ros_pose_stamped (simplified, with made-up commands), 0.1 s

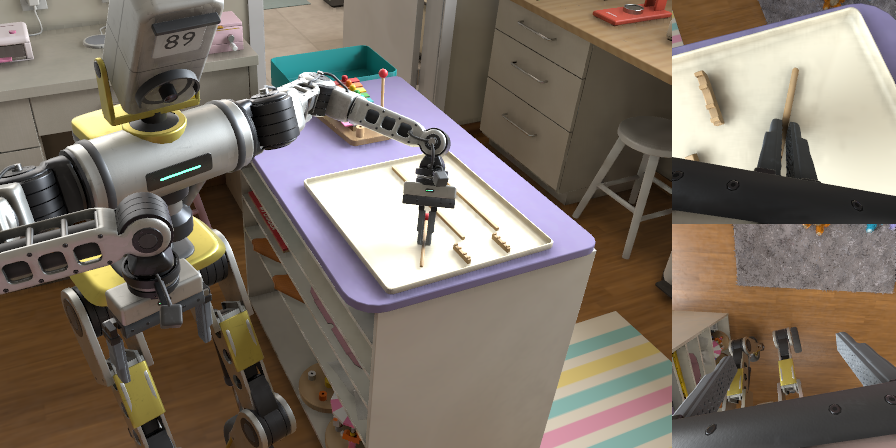R 363 -176 1018, 0 0 -100, 0 -100 0, 110. L 200 508 801, 35 -39 -85, -75 -67 0, 7. Base. Camera 1034 -448 1719, -62 53 -58, 63 77 2
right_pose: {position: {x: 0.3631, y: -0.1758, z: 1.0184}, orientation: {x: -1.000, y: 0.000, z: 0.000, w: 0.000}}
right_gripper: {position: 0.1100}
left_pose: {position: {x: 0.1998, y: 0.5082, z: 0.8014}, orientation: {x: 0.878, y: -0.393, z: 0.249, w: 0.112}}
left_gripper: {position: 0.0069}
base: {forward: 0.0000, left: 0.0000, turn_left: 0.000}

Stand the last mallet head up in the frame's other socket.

left_pose: {position: {x: 0.1998, y: 0.5082, z: 0.8114}, orientation: {x: 0.878, y: -0.393, z: 0.249, w: 0.112}}
left_gripper: {position: 0.0000}
base: {forward: -0.0002, left: 0.0000, turn_left: 0.000}
